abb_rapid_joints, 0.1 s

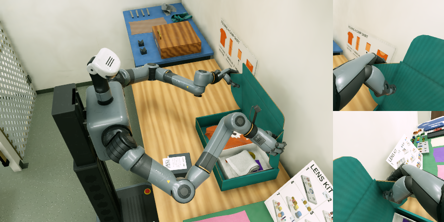R joints 41 42 -24 98 6 -88 132, 729 -309 301, 80 19 -56, 14 -98 -13, 14, tips 17 32 124, 25 62 125, 6 62 125, -14 62 122. L joints 54 47 -52 102 5 -72 140, 737 123 299, 74 -42 -52, -55 -82 -12, 43, tips 17 -19 123, 26 -75 124, 6 -82 124, -16 -82 121. Torso joints 631. Base. Camera 149 -935 1214, 13 71 -69, 97 -23 -6
T_ROB_R: MoveAbsJ [41.5,41.7,-23.6,98.3,5.6,-88.1,132.4], vmax, fine, tool0;
T_ROB_R: g_MoveTo 14.2;
T_ROB_R: Set_thumb [16.9,31.5,123.6];
T_ROB_R: Set_index [24.9,62.4,125.0];
T_ROB_R: Set_middle [5.6,62.0,124.7];
T_ROB_R: Set_ring [-13.9,61.7,121.6];
T_ROB_L: MoveAbsJ [53.7,47.2,-51.8,102.1,4.5,-72.0,139.6], vmax, fine, tool0;
T_ROB_L: g_MoveTo 43.3;
T_ROB_L: Set_thumb [16.7,-18.7,123.3];
T_ROB_L: Set_index [26.1,-75.2,124.4];
T_ROB_L: Set_middle [5.6,-82.0,124.2];
T_ROB_L: Set_ring [-15.7,-82.1,121.3];
Set_torso [630.6];
Set_base [0.0,0.0,0.0];

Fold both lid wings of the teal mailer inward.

T_ROB_R: MoveAbsJ [41.6,41.6,-23.6,98.3,5.6,-88.3,132.5], vmax, fine, tool0;
T_ROB_R: g_MoveTo 14.4;
T_ROB_R: Set_thumb [16.8,31.4,124.0];
T_ROB_R: Set_index [24.7,62.5,125.0];
T_ROB_R: Set_middle [5.6,61.9,124.8];
T_ROB_R: Set_ring [-13.3,57.2,120.1];
T_ROB_L: MoveAbsJ [53.8,47.1,-51.8,102.1,4.5,-72.1,139.7], vmax, fine, tool0;
T_ROB_L: g_MoveTo 43.4;
T_ROB_L: Set_thumb [16.8,-18.8,123.4];
T_ROB_L: Set_index [26.5,-74.8,124.0];
T_ROB_L: Set_middle [5.6,-81.8,124.2];
T_ROB_L: Set_ring [-15.7,-77.7,121.3];
